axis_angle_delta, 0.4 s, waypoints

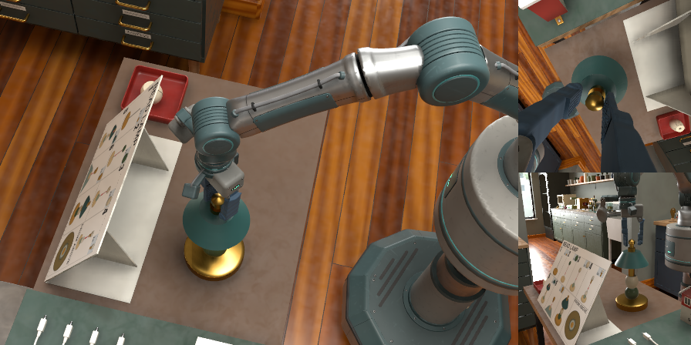R 529 476 1030, -1 0 -100, 97 -25 -1, 37. Base. Camera 187 976 2241, 22 -43 -88, -81 -58 8

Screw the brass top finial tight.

position: 0.1 0.9 0.0; rotation: 0.01 0.00 1.00 36.3
base: 0.0 0.0 0.0
